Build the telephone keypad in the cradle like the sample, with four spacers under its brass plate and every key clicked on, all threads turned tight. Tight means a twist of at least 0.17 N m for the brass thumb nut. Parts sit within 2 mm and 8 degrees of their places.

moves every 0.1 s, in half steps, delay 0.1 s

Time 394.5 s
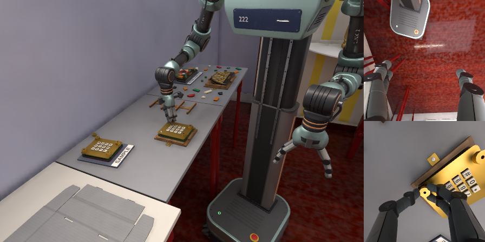C533 R476645485500600500537500407011t500484645i512513646m488512646e519563547 L588629378500600500586500448126t500575645i512426647m488426647e645576433

R502498498500612502500
R502498498498614500500
R500498498498614500500t500509497m500495498
R500498498500612500500t500511496i500493498m500493497
R500498498500614500500t500508497i500495498m500495498
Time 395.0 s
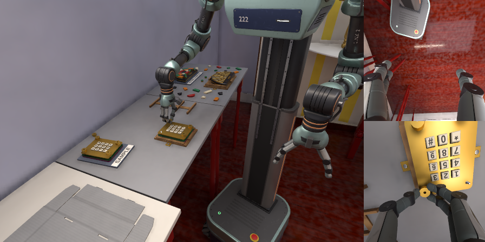C533 R477645485500600500428500430011t500484645i512513646m488512646e519563548 L588629378500600500586500448126t500575645i512426647m488426647e645576433

R500498500500612500500t500509497i500494498
R500498500500614500500t500508497i500495498
R500498500500614500500
R500498500500612500500
R500498500500614500500
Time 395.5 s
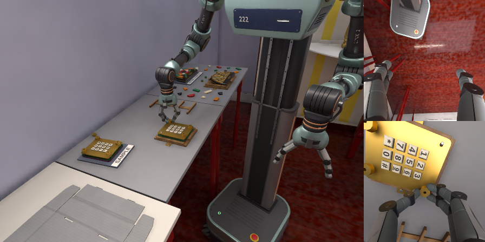C533 R477645485500600500402500518011t500484645i512513646m488512646e519563548 L588629378500600500586500448126t500575645i512426647m488426647e645576433

R500498500500614500500
R502498502500614500500
R502498502500614500500
R502498500500610500500
R502498500500612500500
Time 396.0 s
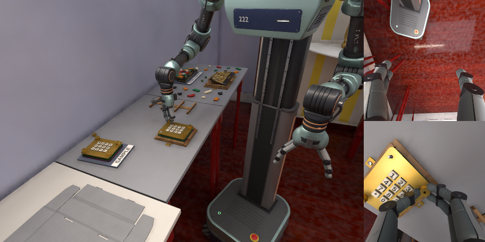C533 R476645485500600500479500598011t500484645i512513646m488512646e519562548 L588629378500600500586500448126t500575645i512426647m488426647e645576433

R502498500500610500500
R502498502500578500500
R502498502500534500500
Rt500509496
Rt500510496i500493498m500494498
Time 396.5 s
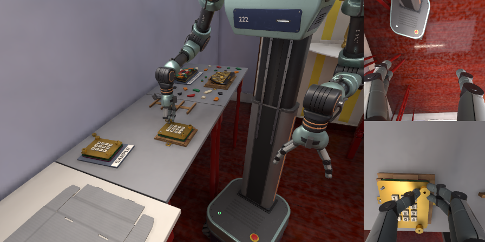C533 R476645485500600500535501594011t500484645i512513646m488512646e519562548 L588629378500600500586500448126t500575645i512426647m488426647e645576433

hold
R502496500t500505498i500497499m500497499
Rt500499500i500501500m500501500
R502496500500494500500t500498500i500502500m500502500
R502496500500486500500t500497500i500503500m500503500
R500496500500456500500t500497500i500503500m500503500
R500496500500416500500m500503500
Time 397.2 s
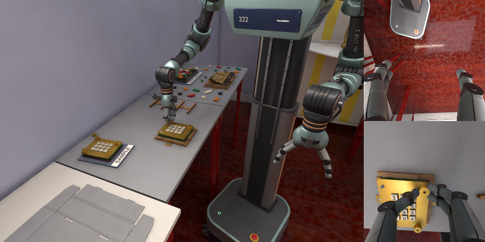C533 R477644485500600500530500595016t500481646i512515646m488513646e519562548 L588629378500600500586500448126t500575645i512426647m488426647e645576433

R502496500500396500500i500502500
R502498498500390500500t500501500i500502500m500503500
R500500498500388500500t500501500m500503500
R500498500500388502500i500502500
R502498500500390502500
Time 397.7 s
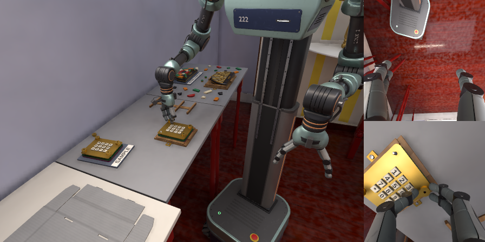C533 R476644485500600500432500573021t500480645i512518646m488518647e519562548 L588629378500600500586500448126t500575645i512426647m488426647e645576433

R502498500500388500500
R502498500500386500500
R500500500500388500500
R500500500500388500500
R502498500500390500500
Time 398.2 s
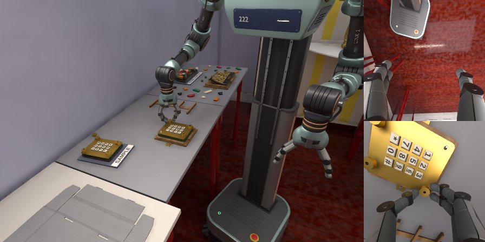C533 R476644485500600500403500476022t500480645i512519646m488519647e519562548 L588629378500600500586500448126t500575645i512426647m488426647e645576433

R502498500502388500500
R502498500502388500500
R500498498500386500500
R502498498500388500500
R502498500500386500500
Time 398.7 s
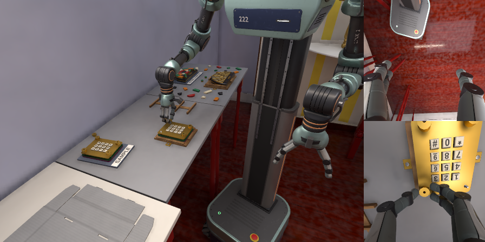C533 R476644485500600500463500407022t500480646i512519646m488519647e519562548 L588629378500600500586500448126t500575645i512426647m488426647e645576433

R502498500500388500500
R500500500500390500500
R500500500500388500500
R500498498500388500500
R502498498500388500500
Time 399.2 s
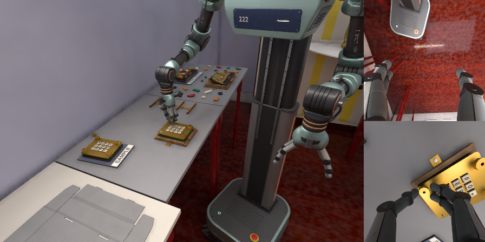C533 R476644485500600500564500424022t500480646i512519646m488519647e519562548 L588629378500600500586500448126t500575645i512426647m488426647e645576433

R502498500500388500500
R502498500500386500500
R500498500500386500500
R500498500500386500500
R502500500500388502500
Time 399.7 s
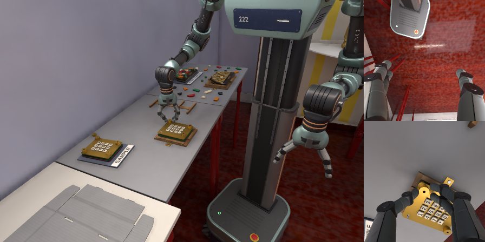C533 R476644485500600500598500520022t500480646i512519646m488519647e519562548 L588629378500600500586500448126t500575645i512426647m488426647e645576433

R502500500500408502500
R502498500500454500500
R502498500500488500500
R500498498500498500500
hold
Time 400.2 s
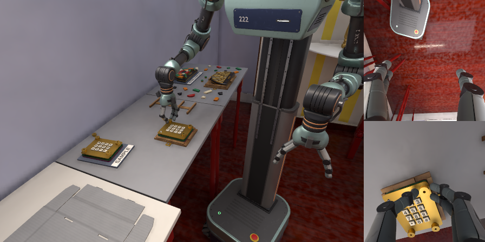C533 R477644485500600500568500574022t500480646i512519646m488519647e519562548 L588629378500600500586500448126t500575645i512426647m488426647e645576433

hold
R502500500500502500500t500505500i500495500m500495500
hold
R502500500500502500500t500505500m500495500
R502500500500504500500t500500499i500495500m500495500
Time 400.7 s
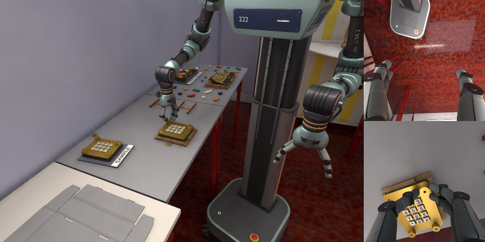C533 R476644485500600500568500573017t500482646i512516647m488516647e519562548 L588629378500600500586500448126t500575645i512426647m488426647e645576433

R502502502t500499499i500500499m500495500
R502502502500504500500t500504498i500498499m500498499
R502500500500506500500t500510497i500496498m500496498
R500500500500516500500t500515495i500492498m500494497
R500500500500552500500t500512496i500494498m500495497
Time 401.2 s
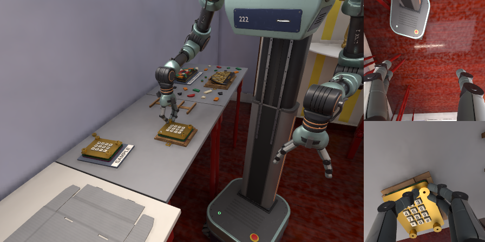C533 R476644485500600500572500570014t500483645i512515646m488513646e519562548 L588629378500600500586500448126t500575645i512426647m488426647e645576433

R502500500500592500500t500511496i500493497m500493497
R503500503500610500500t500512496i500491497m500492497
R503498503500614500500t500513495i500490497m500492497
R504498501500610500500
R504500501500612500500
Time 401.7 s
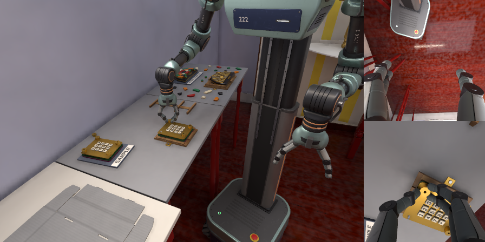C533 R476644485500600500600500498012t500484645i512514646m488512646e519562548 L588629378500600500586500448126t500575645i512426647m488426647e645576433

R504498501500614500500
R504498499500614498500
R504500499498612500500
R504498499498612500500
R504498499500610500500
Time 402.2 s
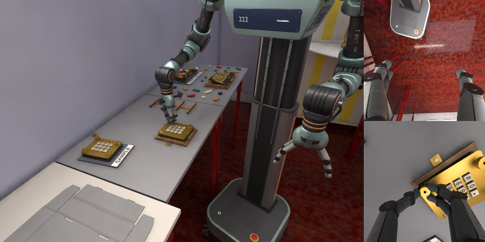C533 R476645485500600500546500411012t500484645i512514646m488511645e519563548 L588629378500600500585500448126t500575645i512426647m488426647e645576433

R502500498500612500500
R501498496500612500500
R501498496500614500500
R500498498500614502500
R500498498500612502500
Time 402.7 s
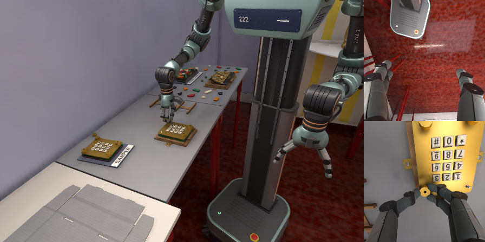C533 R477645485500600501445501417012t500484645i512514646m488511645e519563547 L588629378500600500586500448126t500575645i512426647m488426647e645576433

R500498498498612500500
R500498498498610500500i500490496m500494498
R500500500500612500500
R500498500500612500500
R498498500500616500500
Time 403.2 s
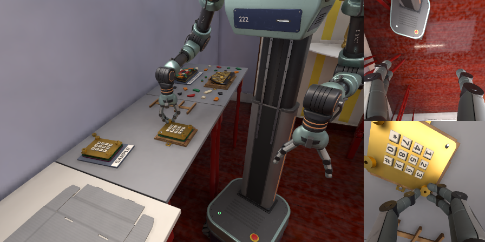C533 R477645485500600500402500518011t500484645i512514646m488511646e519562548 L588629378500600500586500448126t500575645i512426647m488426647e645576433

R498500500502614500500
R500498500502614500500
R500498502500612500500
R500500502500610500500
R502498502500614500500
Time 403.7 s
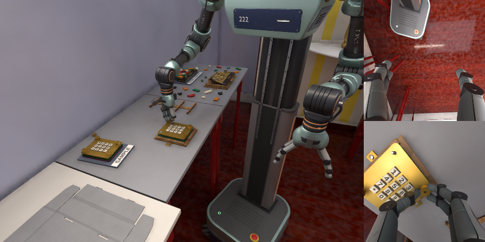C533 R476645485500600500468500595011t500484645i512514646m488512646e519563547 L588629378500600500586500448126t500575645i512426647m488426647e645576433

R502498502500612500500
R502498502500578500500
R502498502500534500500
hold
hold
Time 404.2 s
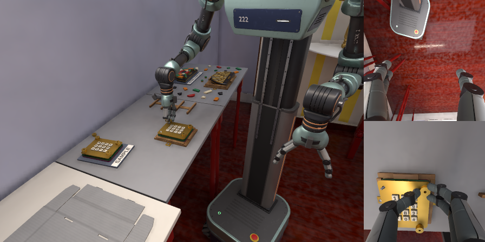C533 R476645485500600499535500594011t500484645i512514646m488512646e519563548 L588629378500600500586500448126t500575645i512426647m488426647e645576433

R502498502502498500500t500509497i500494498m500496499
R502496502502496500500t500502500i500498500m500499500
R502496502500492500500t500499500i500501500m500501500
R502496502500480500500t500498500i500502500m500502500
R500496500500442500500t500497499i500504499m500504499
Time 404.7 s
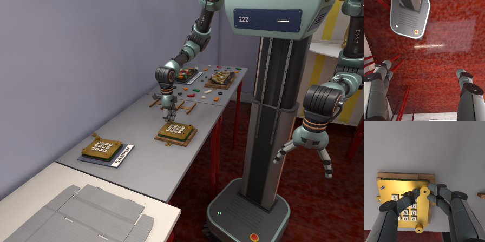C533 R477644485500600500533500594014t500483646i512515647m488512646e519563548 L588629378500600500586500448126t500575645i512426647m488426647e645576433

R500496500500406500500m500503500
R500498500500390500500i500502500
R502498500500388500500i500501500m500503500
R502498498500386500500i500501500m500503500
R502498498500388500500i500501500
